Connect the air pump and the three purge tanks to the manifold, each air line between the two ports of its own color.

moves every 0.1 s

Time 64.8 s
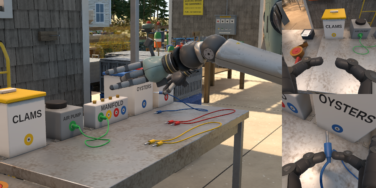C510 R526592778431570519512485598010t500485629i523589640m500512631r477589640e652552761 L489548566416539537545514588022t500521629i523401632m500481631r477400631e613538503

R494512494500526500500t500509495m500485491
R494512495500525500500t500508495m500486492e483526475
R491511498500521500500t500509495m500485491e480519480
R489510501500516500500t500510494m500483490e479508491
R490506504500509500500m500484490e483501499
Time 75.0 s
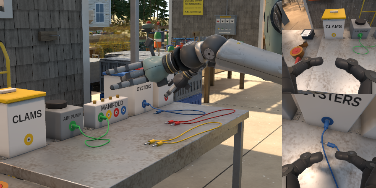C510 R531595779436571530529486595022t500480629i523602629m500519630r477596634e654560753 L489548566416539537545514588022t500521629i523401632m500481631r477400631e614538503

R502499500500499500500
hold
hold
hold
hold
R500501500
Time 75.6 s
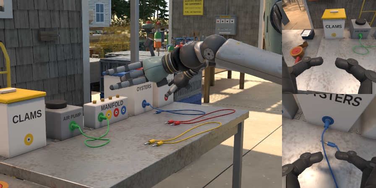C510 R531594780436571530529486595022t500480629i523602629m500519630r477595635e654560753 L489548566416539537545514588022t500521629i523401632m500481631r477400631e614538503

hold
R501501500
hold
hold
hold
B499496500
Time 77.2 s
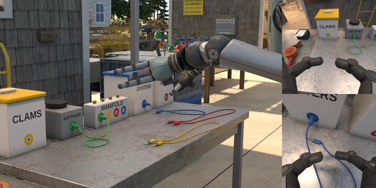C510 R538595791436571530529486595022t500480629i523602629m500519630r477595635e661560765 L494548578416539537545514588022t500521629i523401632m500481631r477400631e619538515

hold
hold
hold
hold
R500500500500497500500
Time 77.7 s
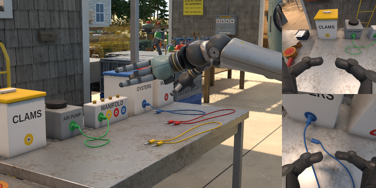C510 R539595793436571530529486595022t500480629i523602629m500519630r477595635e662560766 L495548579416539537545514588022t500521629i523401632m500481631r477400631e619538515

R500501502500492500500
R499503504500486501500
R498505504500480501500
R496505504500476500500
R495505505499475500500r500505496
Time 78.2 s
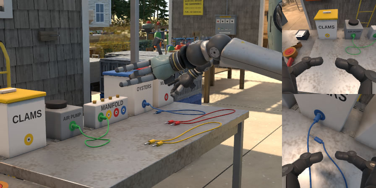C510 R537597794430570511501486599022t500480629i523602629m500519630r477595635e661555770 L495548580416539537545514588022t500521629i523401632m500481631r477400631e619538515

R495505505499475500500
R495505504499475501500r500504497
R495505505500474501500r500504496
R495505505500474500500r500504497
R495504505500476500500
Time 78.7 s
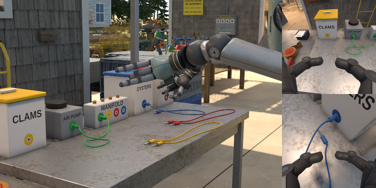C510 R534601796433570476455486588022t500480629i523602629m500519630r477600631e648545779 L495548580416539537545514588022t500521629i523401632m500481631r477400631e619538515

R495505504499478500500
R495507501499482500500
R493509499500485500500e454476501
R495509498501491500500
R498506499i500499501
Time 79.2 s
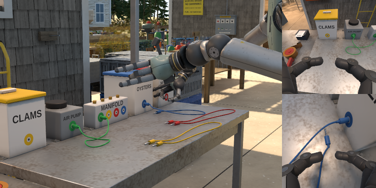C510 R530605796442569457430486570022t500480629i523604628m500519630r477602629e626534781 L495548580416539537545514588022t500521629i523401632m500481631r477400631e619538515

R499504495500499500500
Ri500498502
Ri500497503
Ri500496504
hold
R497504495500498499500i500494506
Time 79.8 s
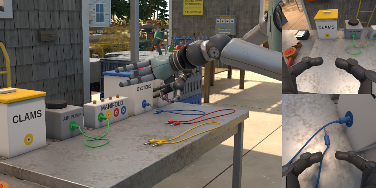C510 R530606796442569457430485570022t500480629i523606626m500519630r477602629e625535780 L495548580416539537545514588022t500521629i523401632m500481631r477400631e619538515

R494507493500497499500
R491509490500496499500
R490511487500495498500i500493507e464489489
R489512484500494498500i500491509e458486486
R489511482501493498500
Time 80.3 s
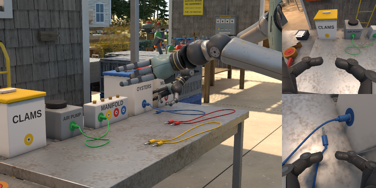C510 R527611796442568455429485569022t500480629i523612619m500519630r477602629e613531777 L495548580416539537545514588022t500521629i523401632m500481631r477400631e619538515

R486511480501492497500
R484514475501490496500i500484516
R486513471500489496500i500482518
R489509467i500480519
R489505466499489495500i500478521e491498494
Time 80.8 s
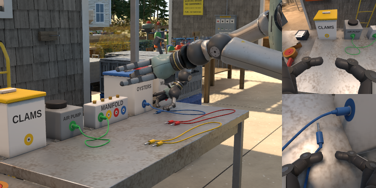C510 R524617797442569457429483568022t500480629i523614617m500519630r477602629e604530772 L495547580416539537546514588022t500521629i523401632m500481631r477400631e619538515

Ri500476522
Ri500475523
Ri500473524
R500499498500500500500i500471525
Ri500469526
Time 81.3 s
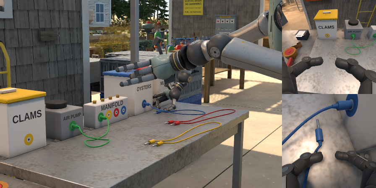C510 R524619799440569459431482570022t500479629i523606626m500519630r477602630e606531772 L495548580416539537545514588022t500521629i523401632m500481631r477400631e619538515

Ri500470520
Ri500472518r500504497
R500499488
Rr500507494
Ri500473517r500509492
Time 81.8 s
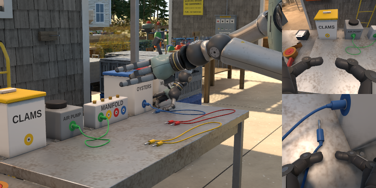C510 R524618800440570460431482571022t500480629i523602629m500519630r477598633e605531773 L495548580416539537545514588022t500521629i523401632m500481631r477400631e619538515

R501502488r500510490
R501504489r500510490
R501507489r500511490 L501500499
R501499499500500500500r500507493
Rr500507492
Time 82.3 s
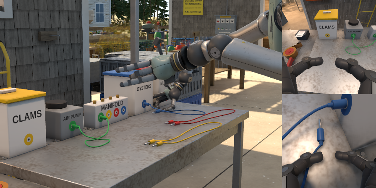C510 R523619800439569461433481572021t500480629i523602630m500519630r477596635e605531772 L495548579416539537545514588022t500521629i523401632m500481631r477400631e619538515

Rr500512489
L501498502
Rr500516486
Rr500517483
Rr500518482
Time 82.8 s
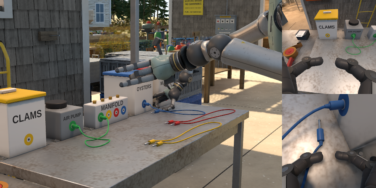C510 R523618800438569462434480572021t500480629i523600631m500519630r477593637e605532772 L495548579416539537545514588022t500521629i523401632m500481631r477400631e619538515

Ri500476515r500520480
Rr500516483
R504500497r500517482
Ri500478514r500517481
Rr500518480
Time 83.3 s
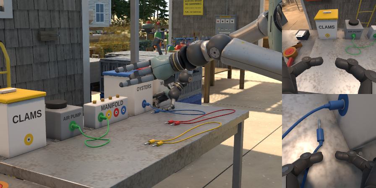C510 R523618800438569462434480572021t500480629i523600632m500519630r477598633e605531772 L495548579416539537545514588022t500521629i523401632m500481631r477400631e619538515

Ri500479514r500518480
Ri500479514r500518479
Ri500480514r500518479
Ri500481513r500518479
Rr500517479
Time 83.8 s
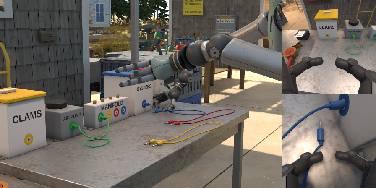C510 R523619800438569462433480572021t500480629i523601631m500519630r477600632e605531772 L495548579416539537545514588022t500521629i523401632m500481631r477400631e619538515

Rr500516480
R504498498r500516481
R505494497i500481513r500515481e508497507
R507489495499497498500r500514482e521497514
R509480493r500514482
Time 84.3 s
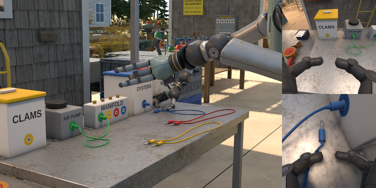C510 R524618800440569460433483572021t500480629i523601631m500519630r477601631e610531775 L494548580416539537545514588022t500521629i523401632m500481631r477400631e619538515

R512472492i500482512r500513483
R516467489r500510487
R521469485i500485510r500509487
R530474479502497501500r500509487
R537480473501497500500i500488508r500505492
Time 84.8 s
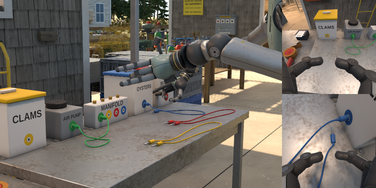C510 R534604795441570460432484572021t500480629i523592637m500519630r477609623e638533785 L495548580416539537545514588022t500521629i523401632m500481631r477400631e619538515

R539485472500497499500i500499501r500497503
R536488478499497499500i500513491r500494506
R515494491498498499500i500516488r500494506
R491500505i500513490
R474505514498499500500
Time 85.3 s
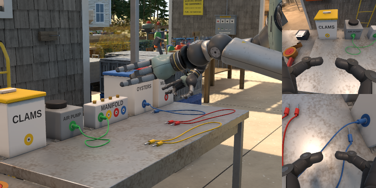C510 R545599788443570457430486570021t500480629i523599632m500519630r477600631e651530787 L495548579416539537545514588022t500521629i523401632m500481631r477400631e619538515

R468507519499498499500
R468507519
R472507514
R475507511500500500500i500505495
R474510509i500516487e435482483
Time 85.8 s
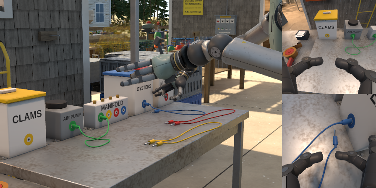C510 R532603796444569455428486568021t500480629i523582644m500519630r477600632e624530782 L496547579416539537545514588022t500521629i523401632m500481631r477400631e619538515

R476510506i500524482e446483483
R482507503i500535475e464489486 L495502502
R487506498i500545470e477494490
Ri500552465e486496494
Ri500555462
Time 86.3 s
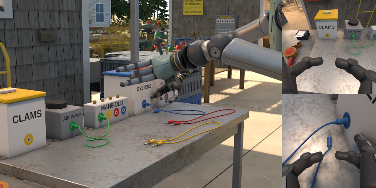C510 R527606797444569454427486567021t500480630i523561652m500519630r477600632e611527778 L496548579416539537545514588022t500521629i523401632m500481631r477400631e619538515

Ri500559457
Rt500500498i500560454
Ri500562449
Rt500501498i500562447
Rt500501500i500562446
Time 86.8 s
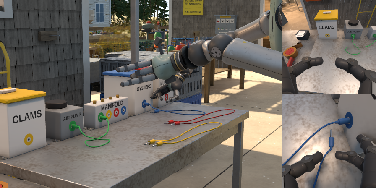C510 R528607796445570454427486567021t500480629i523565650m500519630r477600632e611527778 L496547579416539537545514588022t500521629i523401632m500481631r477400631e619538515

Rt500502499i500562445
Rt500500501i500562443r500504496
Rt500499501
Rt500497503r500503497
Rt500499501
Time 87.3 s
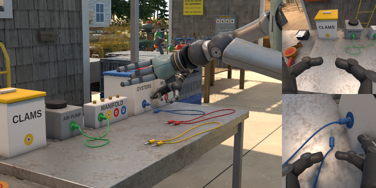C510 R528607796445570454427486566021t500480629i523567649m500519630r477600632e611527778 L496547579416539537545514588022t500521629i523401632m500481631r477400631e619538515

R485502501499504499500
R482506499r500503498
R477514495499505498500
R470522492499507497500r500504497
R468524491498507496500r500502498
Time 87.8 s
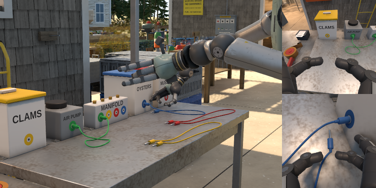C510 R525612794441569458431484570021t500480629i523559651m500519630r477603629e610530776 L497547579416538537545514588022t500521629i523401632m500481631r477400631e619538515

R495505504499500499500i500565448 B500500500
R498500506500499499500
Rt500500498i500565447r500502498
hold
Rt500500498
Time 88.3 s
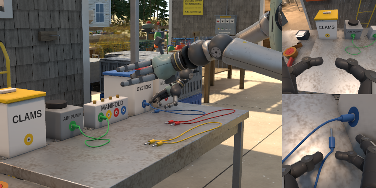C510 R526613794442569457429482568022t500480630i523563650m500519630r477601631e612532776 L496547579416539537545514588022t500521629i523401632m500481631r477400631e619538515

R490498505498503498500t500500499i500562448
Rt500502498
R491500506t500501500
R491503505t500500501
R499502502500500500500
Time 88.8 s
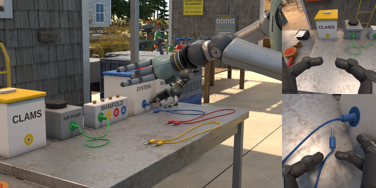C510 R526614794442568456428482567021t500481629i523566650m500519630r477601631e610531775 L496547579416539537545514588022t500521629i523401632m500481631r477400631e619538515

Rt500499500
Ri500556449
Rt500498502
Rt500499502
hold
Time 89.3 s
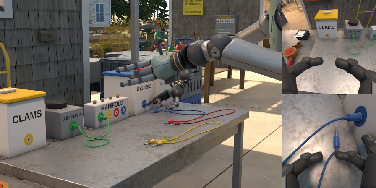C510 R527615793443569455426482565022t500479629i523574647m500519630r477601631e612532776 L495548579416539537545514588022t500521629i523401632m500481631r477400631e619538515

hold
R492498508
hold
hold
hold
R494496506498504499500
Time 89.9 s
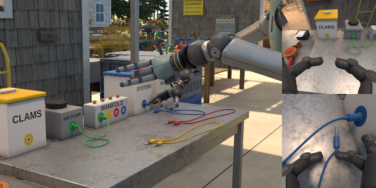C510 R527615793443569454426482565022t500479629i523574647m500519630r477601631e612532776 L495548579416539537545514588022t500521629i523401632m500481631r477400631e619538515

R496491505
R500483503499504500500e533505513
R504474502e546505517
R512470498500505502500
R520472494500506502500
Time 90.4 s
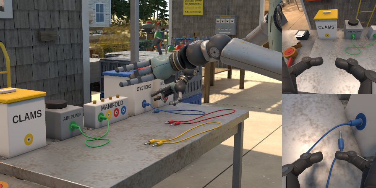C510 R533607790443569456428484567022t500479629i523602630m500519630r477601631e630535782 L495548580416539537545514588022t500521629i523401632m500481631r477400631e619538515

R528475491500506501500i500532458e562493514
R534480487499506500500i500520463e561477515
R534486484498505499500i500501500e551472512
R525489489498505499500i500493508e533478507
R505495503498505500500i500492509e507494502
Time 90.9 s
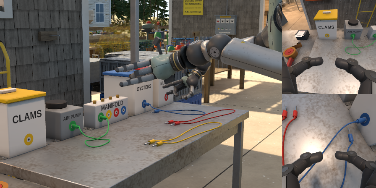C510 R547599785440569461435485575022t500479629i523608623m500519630r477601631e658526789 L495548580416539537545514588022t500521629i523401632m500481631r477400631e619538515

R482502519499504500500i500494506e479512496
R468507528499504500500
R462508530499503499500
R464509528500503499500
R469509520
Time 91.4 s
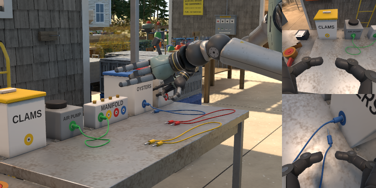C510 R529603798438569463439488578022t500479629i523603629m500519630r477598634e636532785 L495548580416539537545514588022t500521629i523401632m500481631r477400631e619538515

R477510515501503500500r500504496
R486508510r500507494
R496506506r500508493
R501503505r500509492
Rr500509491
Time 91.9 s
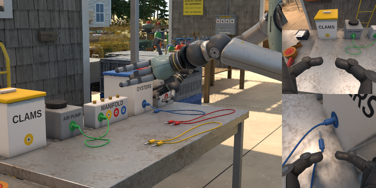C510 R523606800437569464440487579022t500479629i523603629m500519630r477597634e623532781 L495548579416539537545514588022t500521629i523401632m500481631r477400631e619538515

Rr500509491
Rr500509491
R503501504499500500500r500510490
R501504500499498500500r500511489
R498508494499496500500r500511489
R495512487499494500500r500509490
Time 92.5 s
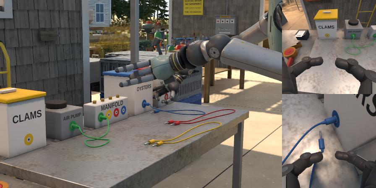C510 R522608799439569462438487577022t500479629i523603629m500519630r477602630e619532780 L495548580416539537546514588022t500521629i523401632m500481631r477400631e619538515

R493512484500494500500r500504496
R494509486r500500499
R495506487i500492508r500499501
Ri500491509
Ri500490510r500501499
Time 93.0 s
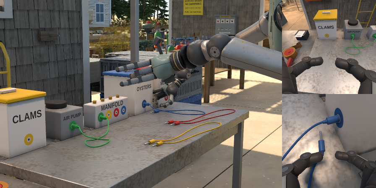C510 R520612797438568462437485576022t500479629i523611620m500519630r477601631e613532777 L495548580416539537546514588022t500521629i523401632m500481631r477400631e619538515

Ri500489511r500503498
Ri500487513
R499501486i500486514r500502498
R499503486i500485515
R500504486i500486514
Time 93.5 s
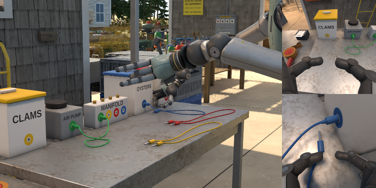C510 R520613797437568462437485577022t500479629i523611620m500519630r477603629e613533776 L495548580416539537545514588022t500521629i523401632m500481631r477400631e619538515

R500506486i500484515
R501507486499494497500i500482517
R500497499500500500500e503500501
Ri500478520e511502505
Ri500481516
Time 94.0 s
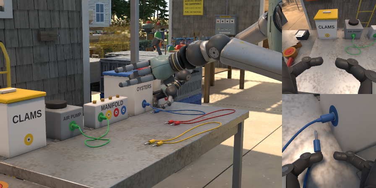C510 R519614799435567464440484578019t500479629i523604627m500516629r477602630e614533776 L495548580416539537545514588022t500521629i523401632m500481631r477400631e619538515

Ri500483513m500504502
Rm500504502
Rm500505502
Ri500481513
Ri500480514m500506502
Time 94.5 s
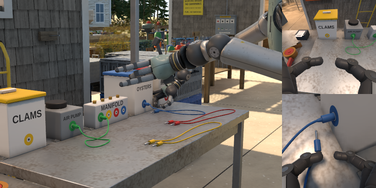C510 R519614799436567463440485578019t500480629i523604627m500516630r477602630e613533776 L495548580416539537545514588022t500521629i523401632m500481631r477400631e619538515

R502500493i500479514
Rm500506502
Ri500479515m500507502r500502498
hold
Ri500479515m500508502
R502501491t500499500m500509502
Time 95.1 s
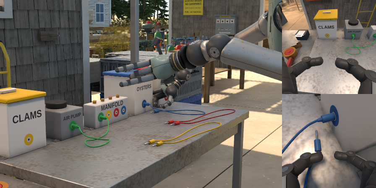C510 R519614799436567463439485578020t500480629i523604627m500517630r477602630e613533776 L495548580416539537545514588022t500521629i523401632m500481631r477400631e619538515

R504503487500500500500t500497500m500511502
R507501487501504500500m500511502r500502498
R511498488502508500500i500480515r500501500
R512495488502511500500i500480514m500498499r500499501e550523501
R511494487502514500500i500484511m500495499
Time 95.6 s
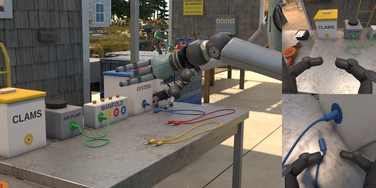C510 R522614796431568474451484586033t500477629i523595635m500528632r477605627e634543778 L495548580416539537545514588022t500521629i523401632m500481631r477400631e619538515

R509494487502516500500m500494499
R508494486502517500500i500493505r500501499
R507494488502517500500i500497502r500503497
R507495490501514501500i500501500
R505496493501511501500i500507495
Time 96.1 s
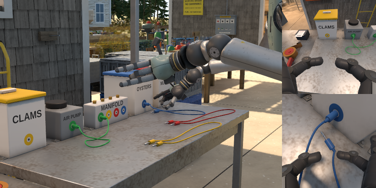C510 R526612791427568497479482596028t500476629i523587641m500522631r477601631e651550776 L495548580416539537545514588022t500521629i523401632m500481631r477400631e619538515

R503498497i500513490
R502499499500502500500i500512490
R501498501i500512490
Ri500510491
hold
